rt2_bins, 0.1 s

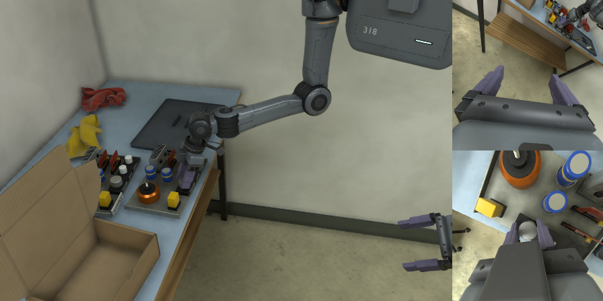R 441 -468 46, 31 -18 -93, -49 -87 0, 38. L 381 208 154, 29 -80 -52, -83 -48 29, 94. Base. Camera 1125 301 921, -61 -52 -60, -63 78 -4

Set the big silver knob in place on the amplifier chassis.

0 128 128 128 128 128 128 117 128 128 128 128 128 128 0 128 128 128
